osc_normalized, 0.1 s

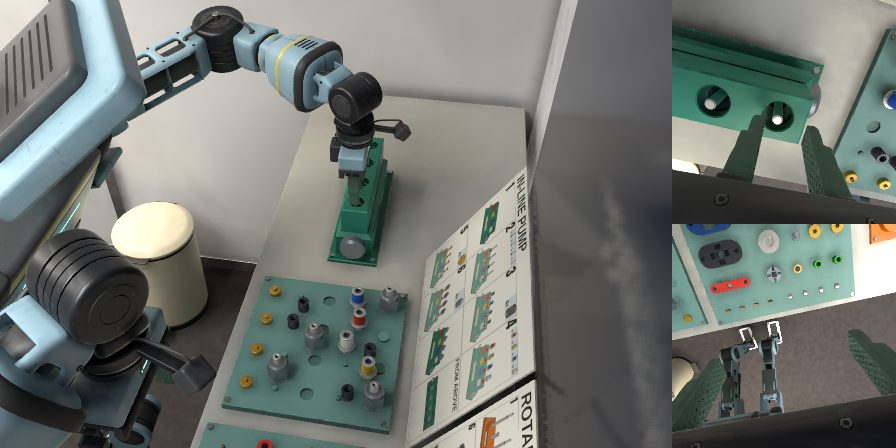R 423 -280 378, 0 0 -100, 0 -100 0, 110. L 542 378 138, 1 -1 -100, 2 -100 1, 35. Base. Camera 675 -589 982, -13 71 -69, 99 17 -1

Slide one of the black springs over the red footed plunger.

[0.000, 0.000, 0.000, 0.000, 0.000, 0.000, -1.00, -0.042, -0.113, 0.001, 0.000, -0.002, 0.063, 0.33, 0.000, 0.000, 0.000]
